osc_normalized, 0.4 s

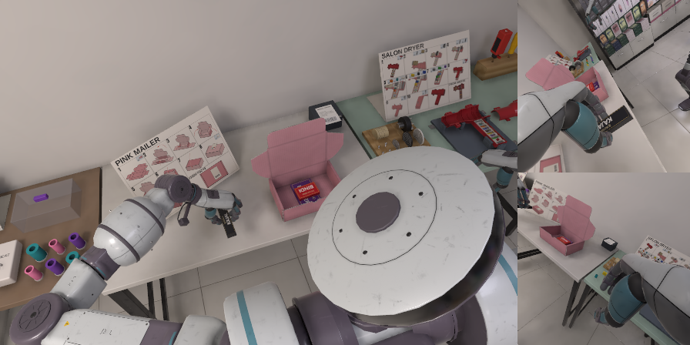R 357 -583 1063, 4 19 -98, 96 26 9, 41, tips 21 27 154, 30 89 155, 5 89 154. L 570 199 998, 6 0 -100, -3 100 0, 28, tips 22 -35 153, 30 -83 155, 6 -83 155. Base. Camera -135 180 2029, 63 -11 -77, -29 -95 -11

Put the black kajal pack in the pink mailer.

[0.000, 0.000, 0.000, 0.000, 0.000, 0.000, 0.31, 0.000, 0.000, 0.000, 0.000, 0.000, 0.000, 0.000, 0.000, 0.000, 0.000, 0.000, 0.000, 0.000, 0.000, 0.000, 0.78, 0.000, 0.000, 0.000, 0.000, 0.000, 0.000, 0.000, 0.000, 0.000, -0.071, -0.380, 0.000]
